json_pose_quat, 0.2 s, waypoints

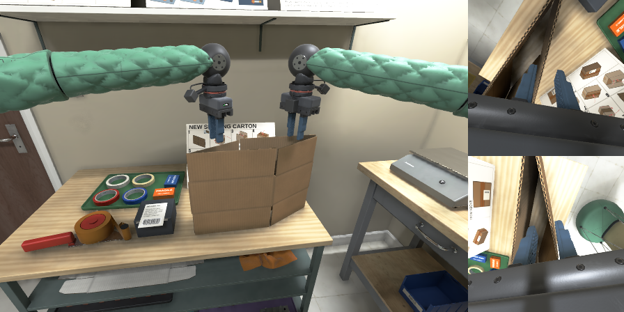R 797 -182 338, 0 0 -100, -80 -60 0, 28. L 769 65 339, 0 0 -100, 80 60 0, 28. Base. Camera 157 1 572, 90 2 -44, 2 -100 0
{"right": {"position": [0.797, -0.182, 0.338], "rotation": [0.000, -0.893, 0.450, -0.002], "gripper": 0.028}, "left": {"position": [0.769, 0.065, 0.339], "rotation": [0.002, -0.450, -0.893, 0.000], "gripper": 0.028}, "base": [0.000, 0.000, 0.000]}

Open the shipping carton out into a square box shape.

{"right": {"position": [0.790, -0.183, 0.304], "rotation": [0.004, -0.892, 0.451, 0.002]}, "left": {"position": [0.765, 0.066, 0.305], "rotation": [0.000, -0.452, -0.892, -0.002]}}
